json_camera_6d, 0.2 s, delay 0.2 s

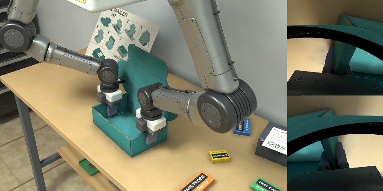R 19 142 1144, -5 81 59, 61 49 -62, 12. L -126 59 1310, 0 84 54, 62 42 -66, 9. Base. Camera 773, 0 -85 -53
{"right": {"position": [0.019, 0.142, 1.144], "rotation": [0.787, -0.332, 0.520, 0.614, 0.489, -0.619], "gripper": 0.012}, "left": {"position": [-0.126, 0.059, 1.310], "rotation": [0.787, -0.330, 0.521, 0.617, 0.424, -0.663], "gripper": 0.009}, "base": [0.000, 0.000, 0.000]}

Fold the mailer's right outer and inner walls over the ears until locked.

{"right": {"position": [0.020, 0.146, 1.144], "rotation": [0.788, -0.332, 0.519, 0.616, 0.419, -0.667], "gripper": 0.006}, "left": {"position": [-0.127, 0.064, 1.313], "rotation": [0.786, -0.329, 0.523, 0.618, 0.430, -0.659], "gripper": 0.000}, "base": [0.000, 0.000, 0.000]}
